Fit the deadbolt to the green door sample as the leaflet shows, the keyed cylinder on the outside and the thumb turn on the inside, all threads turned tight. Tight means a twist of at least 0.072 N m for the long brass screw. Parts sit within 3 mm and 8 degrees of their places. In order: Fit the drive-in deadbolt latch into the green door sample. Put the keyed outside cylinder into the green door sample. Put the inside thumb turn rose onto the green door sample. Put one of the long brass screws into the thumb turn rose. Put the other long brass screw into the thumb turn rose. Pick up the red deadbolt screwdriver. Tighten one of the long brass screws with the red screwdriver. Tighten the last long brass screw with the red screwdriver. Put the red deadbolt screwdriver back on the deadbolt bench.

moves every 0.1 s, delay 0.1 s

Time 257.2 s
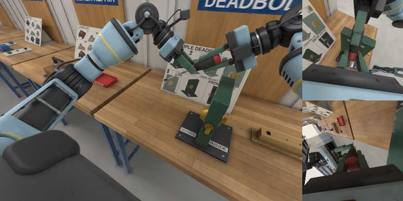C541 R541546348423556529547582466029e583549262 L536551351573563475468499405025e436557336

R500500500
hold
hold
hold
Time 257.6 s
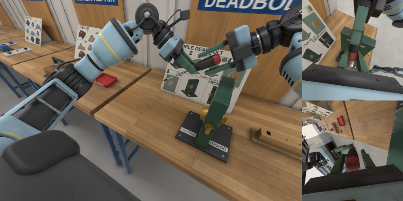C541 R541546349423556530547582466050e583549263 L536551351573563475468499405025e436557336

R505496498
R512491496
R517488494
R519487492
R521485492
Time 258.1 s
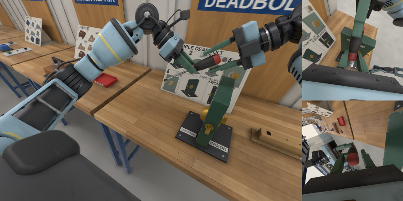C541 R547542347423556529547582466050e586546261 L536551351573563475468499405025e436557336

R520485493 L500501500
R516488494 L496506504499498502500
R512491495 L490512510499496504500
R507495498 L483521518498492506500
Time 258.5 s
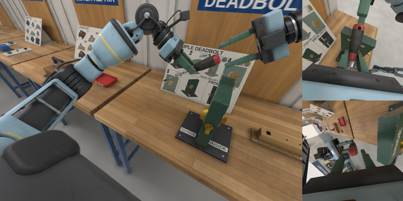C541 R554537344423556530547582466050e588542260 L536552351573564475469498405025e436557337

R502498500 L478529524497489509500
R500499500 L473536530496485512500
R501498500 L470539533495482513500
R502498501 L469540535496479514500
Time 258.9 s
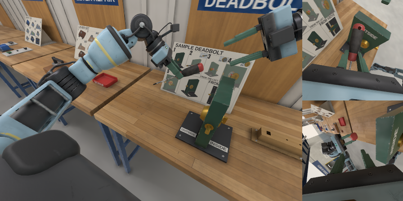C541 R556536343423556530547582466050e588541259 L527564361568572484486491401025e430558336

R501498501500501500500 L468539535497477514500
R501498501 L466538536497476513500
R502498501 L465537537498475513500
R500497501 L465534537499474512500
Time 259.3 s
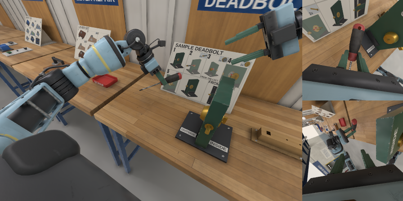C541 R557535344423556530546582466050e588540259 L513581377555584500522485404025e423560335

R500497500 L464534537500473511500
R501497500 L464535537501473509500e493501498
R501497500 L466535534502474508500
R501497501501500500500 L471535528502476507500
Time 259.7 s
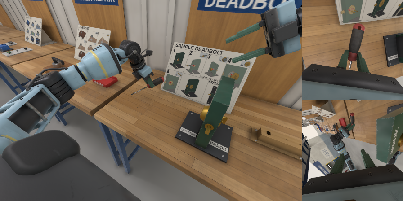C541 R557534344423556530546582466050e587538260 L497596393537591517560491420025e420561334

R501498501 L479533520503480506500
L487527513503485505500
R501499500 L494518506502490503500
L498510501501495501500
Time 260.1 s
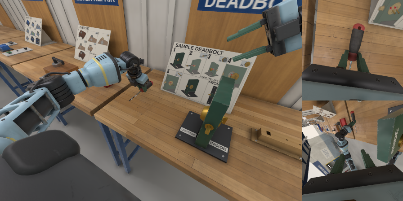C541 R557533344423556531546582467050e587537260 L487611403520593531583500444025e421565333

hold
hold
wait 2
L501501500
L501503500
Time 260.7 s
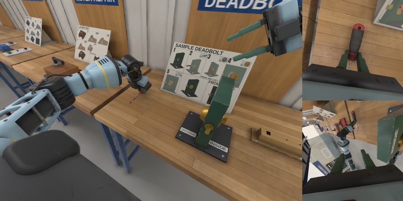C541 R557532344423556531546582467050e587537260 L487613404519593532584501446025e420565333

L501504500
L500505500
L500505500
L500505500500500499500
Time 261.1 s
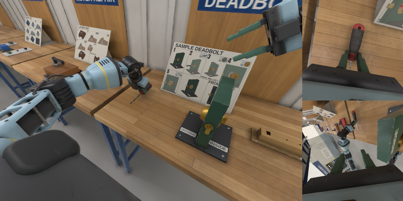C541 R557533344423556531546582467050e587537260 L487615404519593532584501446025e421566333

L501504500
L500504501
L501505501
L501505500
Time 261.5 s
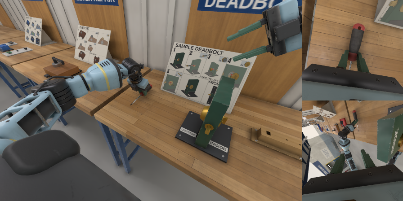C541 R557533344423556531546582467050e587537260 L488617404520593532584500446025e421567333

L500505499
L500504500
L500504500
L501503500
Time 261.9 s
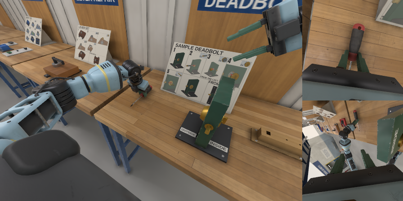C541 R557533344423556531546582467050e587537260 L488619404520593532584500446025e421567333

L500503500
L500503500
hold
L500502500
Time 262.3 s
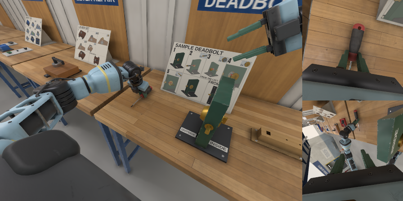C541 R557533344423556531546582467050e587537260 L488621404520593532584500446025e422568333

L500502500
L500503500
L500503500
L500500500
L500500500500500500500
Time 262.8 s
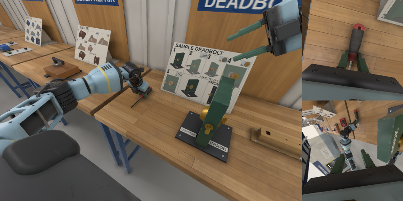C541 R557532344423556531546582467050e587537260 L488621404520593532584500446025e422568333

hold
hold
hold
hold
L500500500500500500521
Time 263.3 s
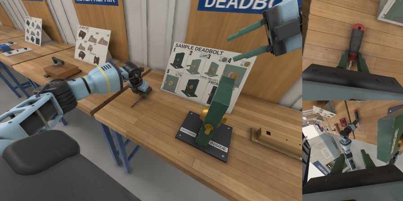C541 R557533344423556531546582467050e587537260 L488621404520593532584500446025e421568333

hold
hold
hold
L500498499
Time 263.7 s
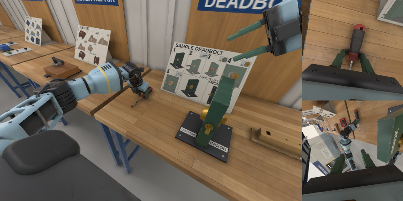C541 R557532344423556531546582467050e587537260 L488621404520593532584500446046e421568333

L498493497
L497485495
L495475493
L495467492
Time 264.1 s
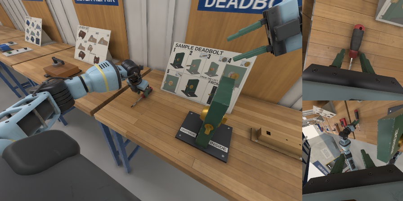C541 R557532344423556531546582467050e587537260 L487615402520593532584500446046e418566332

L495460493
L497458495
L498464497
L499475498
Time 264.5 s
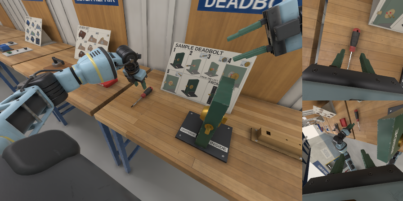C541 R557532344423556531546582467050e587537260 L485598399520592532584500446046e415560333

L500488499
hold
L500501500
hold
